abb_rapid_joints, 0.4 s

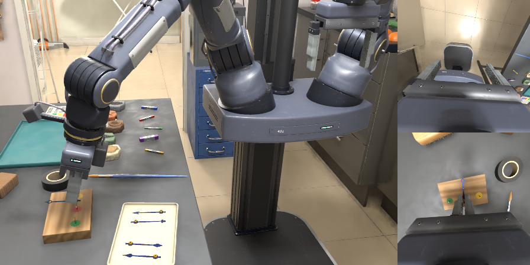R joints 15 42 -40 71 -1 50 55, 449 -610 54, -3 -26 -97, -99 11 0, 5. L joints -54 31 -9 83 -9 80 48, 373 -62 255, 0 0 -100, 0 -100 0, 110. Torso joints 510. Camera 1091 -516 484, -88 20 -44, 21 98 1
T_ROB_R: MoveAbsJ [15.4,41.9,-40.5,71.3,-0.8,50.0,54.8], vmax, fine, tool0;
T_ROB_R: g_MoveTo 5.0;
T_ROB_L: MoveAbsJ [-53.6,31.4,-9.3,83.2,-9.3,80.3,47.8], vmax, fine, tool0;
T_ROB_L: g_MoveTo 110.0;
Set_torso [510.4];

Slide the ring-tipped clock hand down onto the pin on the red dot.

T_ROB_R: MoveAbsJ [15.5,42.1,-40.4,71.5,-0.7,49.8,54.9], vmax, fine, tool0;
T_ROB_R: g_MoveTo 5.3;
